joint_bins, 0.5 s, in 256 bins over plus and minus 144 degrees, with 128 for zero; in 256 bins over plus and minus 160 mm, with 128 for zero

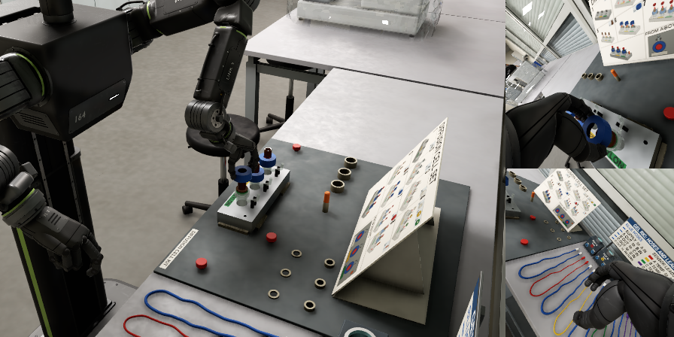R joints 121 112 -115 136 78 -64 11, 362 -371 1026, 0 0 -100, 97 26 0, 42, tips 13 12 105, 20 66 105, 5 67 105, -8 33 55, -18 33 50. L joints 118 8 -139 117 87 -76 164, 431 124 941, 0 1 -100, -42 -91 -1, 40, tips 13 -10 104, 20 -63 105, 5 -62 105, -8 -36 47, -18 -35 43. Torso joints 750. Base. Camera 858 -802 1602, -33 77 -54, 91 41 3

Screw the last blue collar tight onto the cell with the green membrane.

128 128 128 128 128 128 128 133 128 128 128 128 128 128 128 128 128 128 128 128 128 128 128 126 127 127 127 127 128 129 79 128 128 128 128 128 128 128 128 128 128 128 128 128 128 128 128 128 128 128
